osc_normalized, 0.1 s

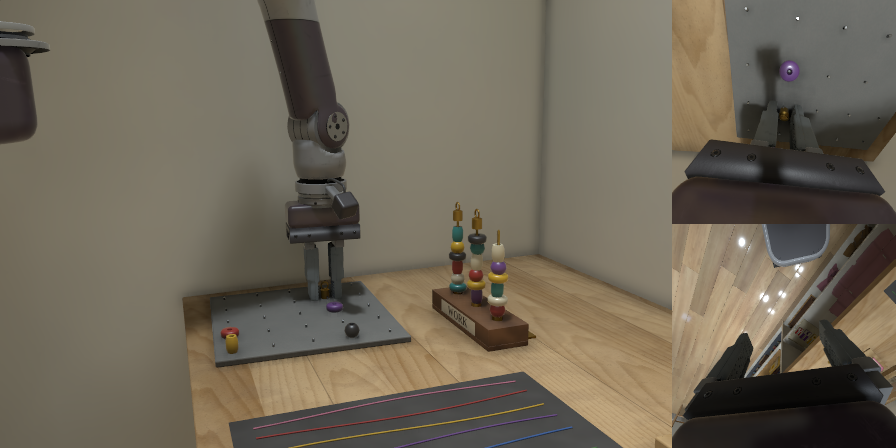R 326 -126 221, 0 0 -100, 0 100 0, 94. L 167 575 21, 0 -1 -100, -77 -64 1, 21. Base. Camera 590 -124 291, -49 85 -21, 87 49 -4

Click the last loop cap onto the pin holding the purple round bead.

[0.000, 0.000, 0.000, 0.000, 0.000, 0.000, -1.00, 0.002, -0.005, -0.002, -0.003, 0.001, 0.000, 1.00, 0.000, 0.000, 0.000]
